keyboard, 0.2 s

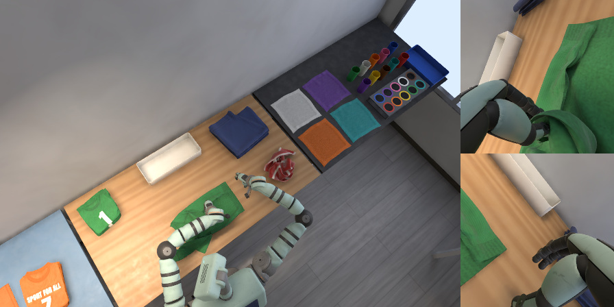R 160 1760 578, 1 100 0, -67 0 74, 50, tips 13 8 105, 18 71 106, 4 70 105. L -30 1803 427, -18 97 -13, 28 -8 -96, 0, tips 12 -31 105, 18 -41 105, 3 -39 106. Base. Camera 2662, 5 92 39, 100 -5 0

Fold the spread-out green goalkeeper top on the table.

L> d3 f5 w7 k1 j1
